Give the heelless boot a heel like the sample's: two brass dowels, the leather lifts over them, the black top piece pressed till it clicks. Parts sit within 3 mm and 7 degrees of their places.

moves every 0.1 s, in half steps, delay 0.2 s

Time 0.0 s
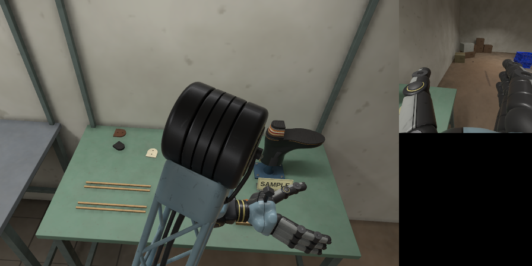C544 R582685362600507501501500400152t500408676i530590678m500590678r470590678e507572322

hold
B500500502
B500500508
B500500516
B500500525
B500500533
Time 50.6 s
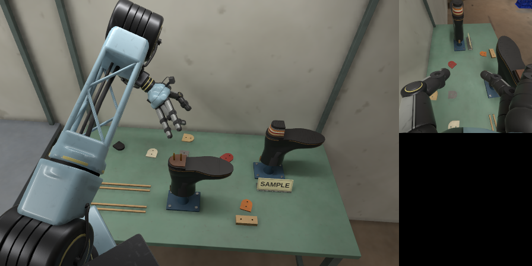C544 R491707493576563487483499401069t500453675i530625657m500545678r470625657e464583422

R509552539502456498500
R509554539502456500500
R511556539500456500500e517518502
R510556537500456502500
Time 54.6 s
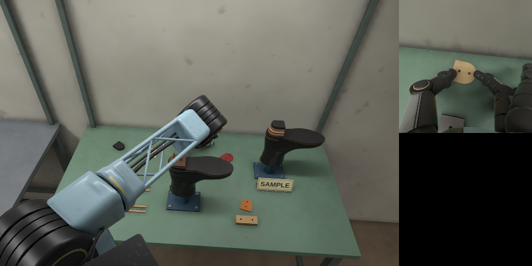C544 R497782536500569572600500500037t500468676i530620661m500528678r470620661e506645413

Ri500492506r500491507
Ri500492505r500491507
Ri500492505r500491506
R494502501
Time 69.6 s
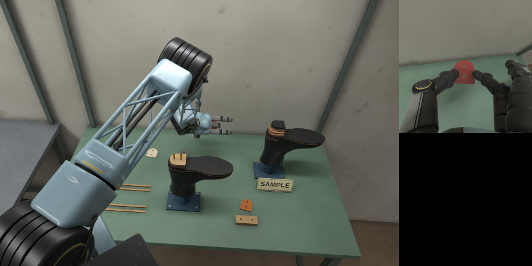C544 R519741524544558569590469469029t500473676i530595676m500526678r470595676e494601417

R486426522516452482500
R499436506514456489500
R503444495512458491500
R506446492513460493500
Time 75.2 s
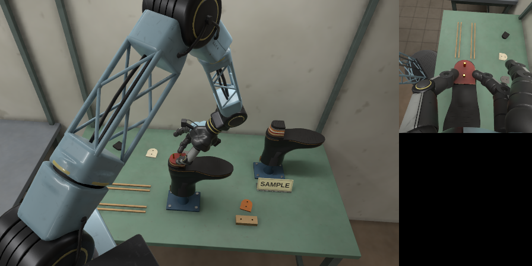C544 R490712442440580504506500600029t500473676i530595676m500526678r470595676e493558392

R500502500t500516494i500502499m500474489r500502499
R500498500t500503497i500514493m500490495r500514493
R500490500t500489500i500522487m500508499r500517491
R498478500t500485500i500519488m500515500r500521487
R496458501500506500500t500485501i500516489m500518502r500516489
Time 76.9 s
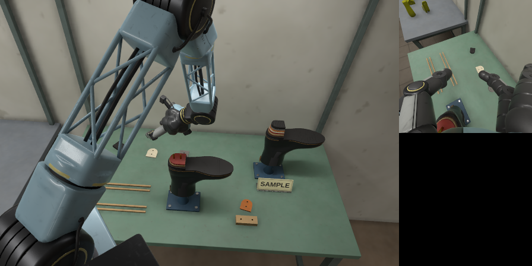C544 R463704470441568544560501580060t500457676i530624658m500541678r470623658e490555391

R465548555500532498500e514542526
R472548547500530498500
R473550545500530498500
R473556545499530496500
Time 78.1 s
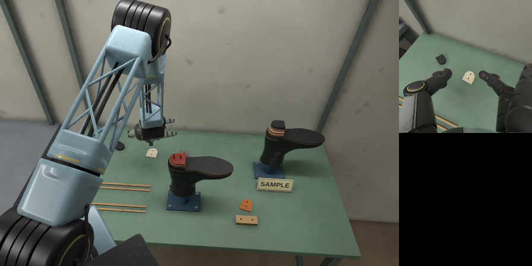C544 R448742501482571568597501525060t500457676i530623658m500541678r470623658e466583421

R506606517502536498500
R507594511502532498500
R507576505502526498500
R502556502502520498500
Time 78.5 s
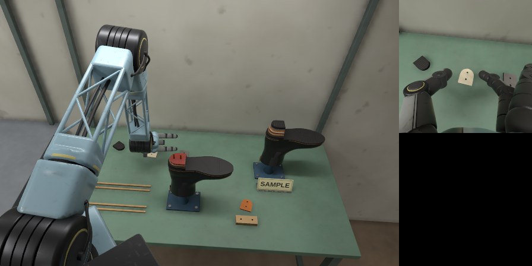C544 R450765506501571571600501498060t500457676i530623658m500541678r470623658e451603432

R498536500502514498500
R500516500
hold
hold
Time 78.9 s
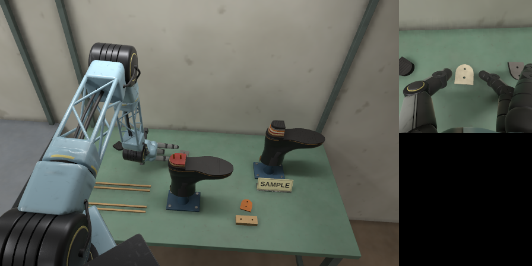C544 R451777507512570571598501483060t500457676i530623658m500541678r470623658e444616435

R500500500
R500504500t500503500m500497500
R502512500t500506500m500493500
R502520502t500509500m500490500
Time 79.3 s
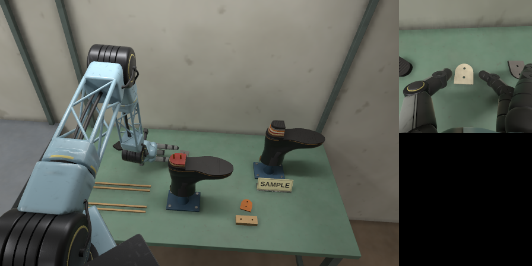C544 R451778507513570570598500482060t500457676i530623658m500541678r470623658e443616435

R500522502t500511500m500489500
R500518500t500512500m500489500
R500510498t500512500m500489500
Rt500512500m500489500
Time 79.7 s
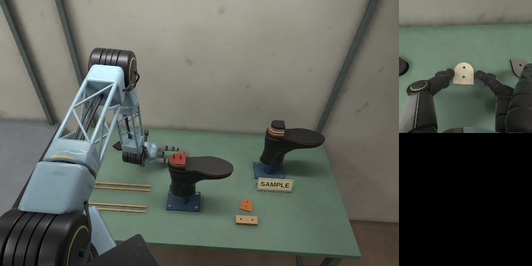C544 R451781507513570570598500482043t500465676i530623658m500531678r470623658e443620436

Rt500504499i500500499m500493498r500501499
Rt500510496i500497502m500482493r500498502
Rt500516493i500494505m500472487r500494505
Rt500519492i500494505m500470486r500491507
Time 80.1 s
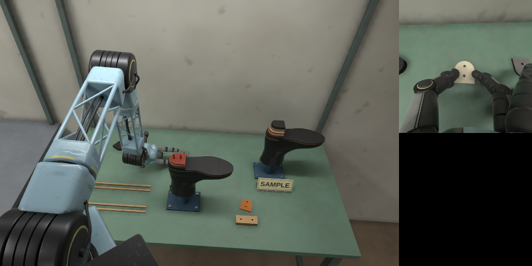C544 R451782507513570570598500482026t500474677i530623659m500524680r470623658e443621436

Ri500495504r500489508
Ri500496503r500490507
Ri500496503
Ri500496502r500494504
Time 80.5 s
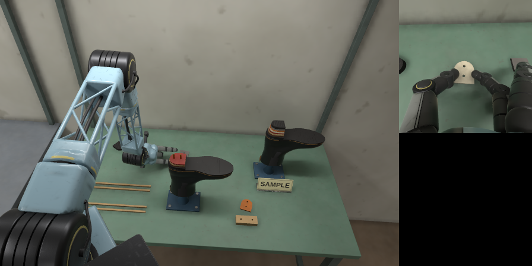C544 R452782507514570570598499482027t500474676i530613667m500524679r470616664e442621436

hold
hold
R496494501i500494503r500496503
R496478501503496503500i500492504e514480497
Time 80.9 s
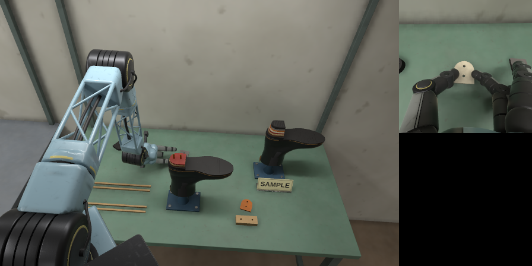C544 R452782507515570570598498482027t500474676i530607670m500524679r470612667e441620436

R493454495503488503500i500492504e525458492
R489432488503478503500t500517493i500493504m500473488e540438487
R481410480505470503500t500515495i500493503m500477491
R475398471507464503500t500516494i500495502m500474489
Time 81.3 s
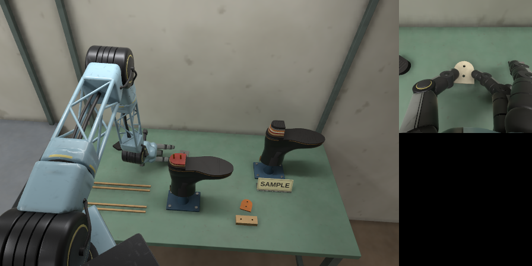C544 R451777507512570571599499485027t500474676i530600674m500524679r470607671e442616435

R471396463506460501500t500518493i500498501m500471487
R468398460507460503500t500519492m500470486
R468402458507460503500e554414459
R472402457507458503500e553416453
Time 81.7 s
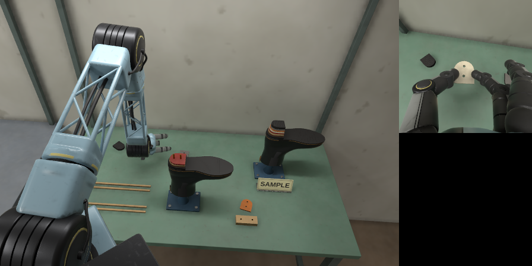C544 R446757501494567574600499509027t500473676i530594677m500523679r470607671e452597430

R475402454507458505500e558418448
R483402451505458505500
R492404446505458503500
R500406445503458503500
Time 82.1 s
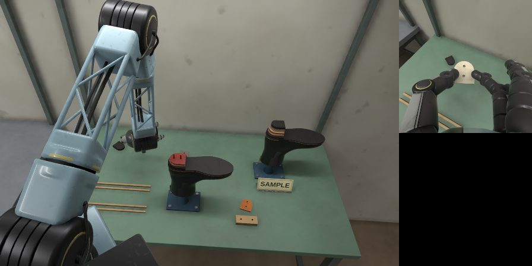C544 R438734490469563571592499540027t500473676i530594677m500523679r470606671e465575418

R512412442501460504500e553432433
R526420441501460504500e515436447
R539430436500460502500e480444464
R551438435498460500500e481454469
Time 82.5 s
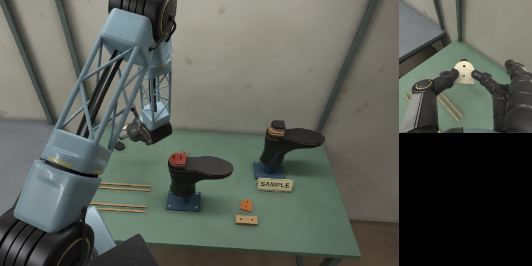C544 R438717480452561563579499561027t500473676i530594677m500523679r470606671e473563407

R563450435495458497500
R574464436495458495500
R575476442495458495500
R572486447495460495500
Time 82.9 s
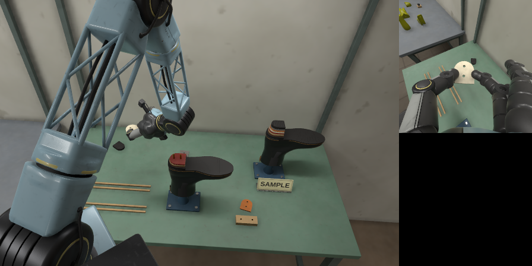C544 R450703464435562544555499583027t500473676i530594677m500523679r470606671e472552398

R575492448496460493500
R575498450496460493500
R570500458496462493500e520518506
R562504468499468494500
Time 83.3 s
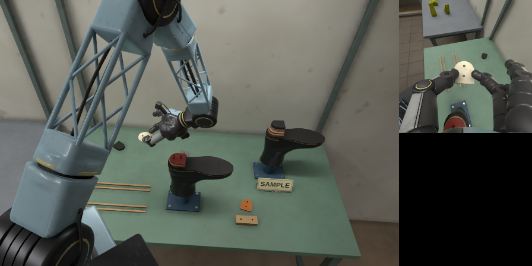C544 R463700454429566525533499594027t500473676i530594677m500523679r470606671e475553398

R552504476499476496500
R539506483499484496500
R521504493500490498500t500518493m500472487
R507500496t500512496i500499500m500480492r500501499
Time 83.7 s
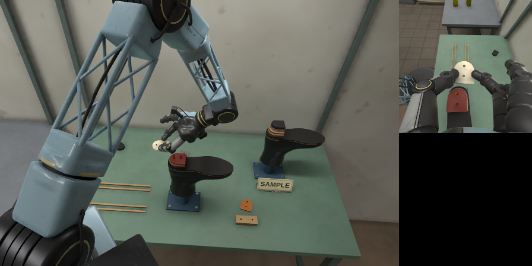C544 R477701446428569507509499600027t500473676i530594677m500523679r470606671e479557399

Rt500509497m500486494
hold
R500500500i500501500m500486495
R521502493
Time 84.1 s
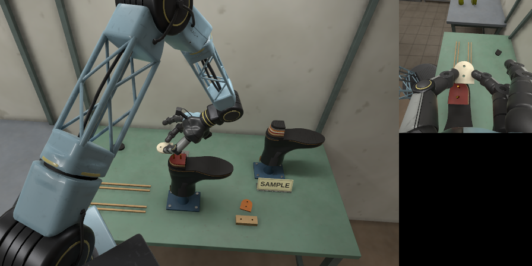C544 R479701445428569505506499600027t500473676i530593677m500524679r470603673e479557400

R546504484500502500500
R557508479
R549510483500502500500e532514495
R530510489
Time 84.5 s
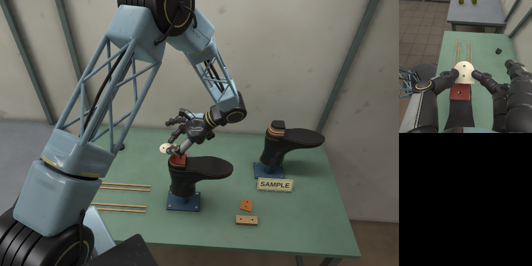C544 R484701444428570506507499600027t500473676i530595677m500524678r470603674e482558399

R517508494500502500500
R505512497
R502516500
R500512500
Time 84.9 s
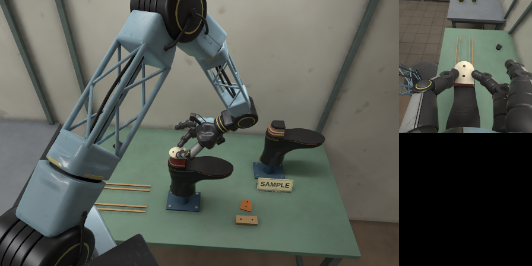C544 R491703441428569506508499600027t500473676i530594677m500524678r470603674e486561399

hold
R498500498
hold
hold
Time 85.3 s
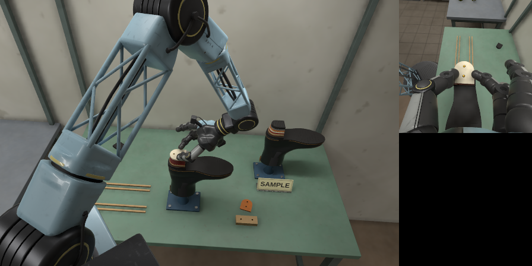C544 R492706441428569507509499600027t500473676i530594677m500524678r470603674e487563400

hold
R501516504500498500500
R499532506500496500500
R499530506500496500500
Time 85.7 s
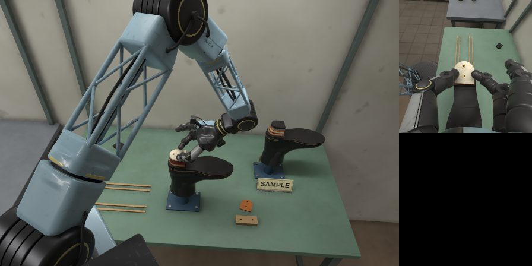C544 R491706441428569507508499600027t500474676i530594677m500524678r470603674e487563400

R501516504
R500504498
Rt500511497i500500499m500483494
Rt500513496m500480492
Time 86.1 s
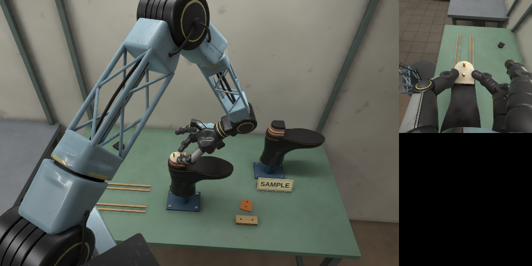C544 R491711442428569505506499600027t500473676i530594677m500524678r470603674e488567403

Rt500515495m500477491
Rt500517494m500474489
Rt500518493m500471488
Rt500519493m500470487
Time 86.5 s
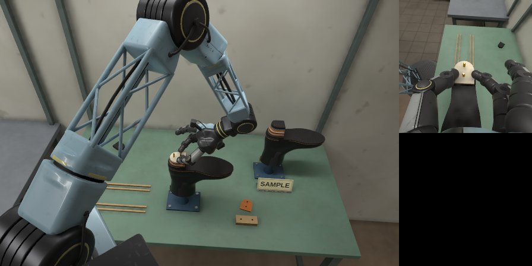C544 R491711442428569505506499600027t500473676i530594676m500524678r470603674e488567402

Rr500506496
Rt500514495i500506498m500477491r500510493
R500498500t500500499i500515492m500496497r500517488
R500492500t500488500i500522487m500512499r500515489
R500482498t500485500i500516490m500516500r500517486e500486490
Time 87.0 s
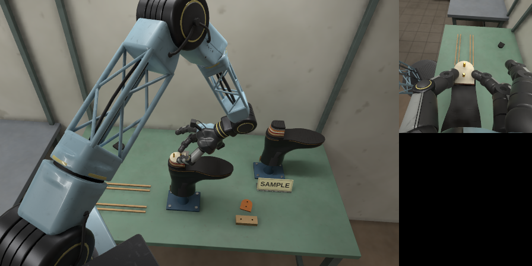C544 R491711442428569505506499600027t500473676i530596675m500524678r470604673e488567402

R505464495500506500500t500486500i500514490m500517501r500510492e499472478
R512448491500514500500t500493500i500510492m500508501e497458468
R532446480500524502500
R555454469500532502500
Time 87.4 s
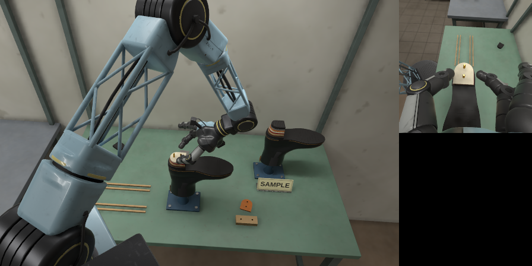C544 R492707442428570506508499600053t500461676i530618663m500537678r470623658e488564400

R575466461501536504500
R582476455501536504500m500499500r500502498e542484452
R586490454501536504500e549494454
R586500454501538504500e550502460
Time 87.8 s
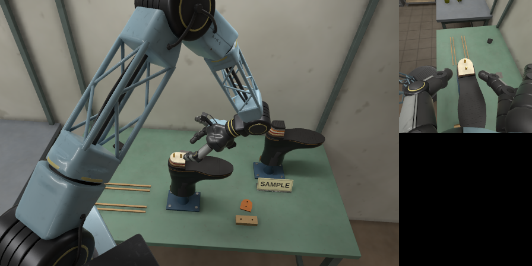C544 R502697436431569522529499596058t500459676i530624657m500540678r470623659e491556391

R584514454503538503500e554512465
R582524455503536503500r500503497e556520467
R581536457503536503500
R577546460503538503500
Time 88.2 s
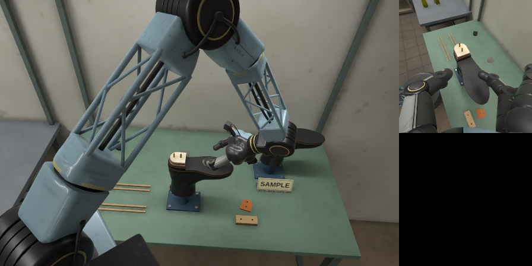C544 R523698426438566543557499582057t500459676i530624657m500539678r470623659e504557381

R572556465503538503500
R567564469502536502500
R562572474502536502500e558552477
R557578481502538500500e556554477
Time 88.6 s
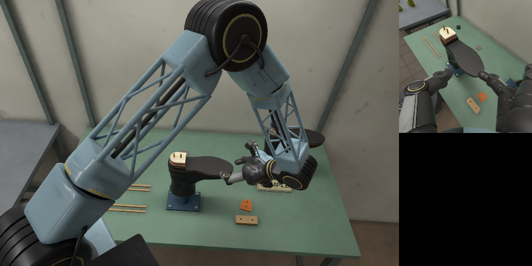C544 R538706419449564557575500567057t500459676i530624657m500539678r470622659e514563377

R553584488502538500500
R546588494502538498500
R536590504500538498500
R532588513497538497500
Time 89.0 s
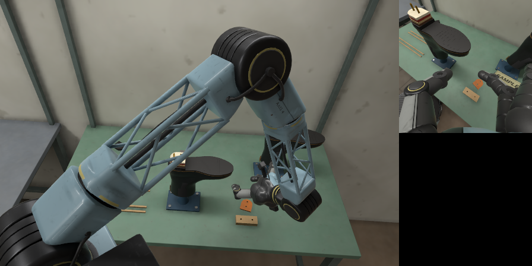C544 R553725415467562571591500542057t500459676i530624657m500539678r470622659e528579372

R525588521495538497500
R519588531493538497500
R512588536493538497500
R507588541493538497500
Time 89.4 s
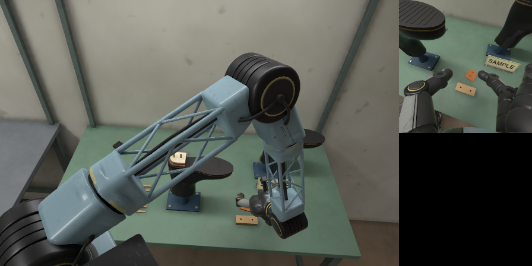C544 R559741417485563576598500519057t500459676i530624657m500539678r470622659e533589374

R504588544491538498500
R502586547492538500500
R497578544492534500500
R496570536494530499500
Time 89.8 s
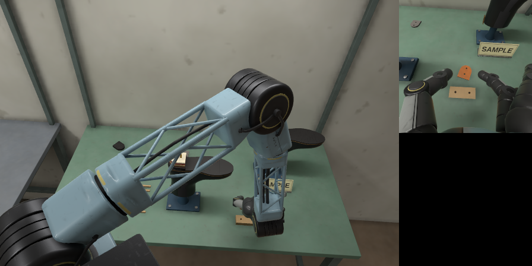C544 R563763426508568573599501489057t500459676i530624657m500539678r470622659e533605382

R495552526496522499500
R495538513498516498500
R495520507
hold
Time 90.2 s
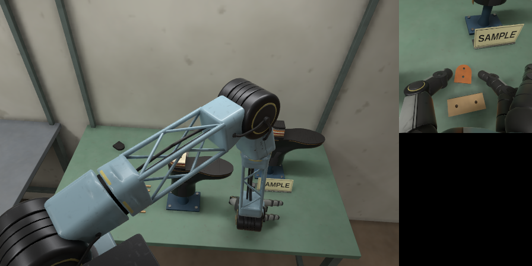C544 R563776432521570568595500470057t500459676i530624657m500539678r470622659e530614389

hold
hold
R500500502
Rt500501500m500498500r500502498
R500508500t500504500m500495500
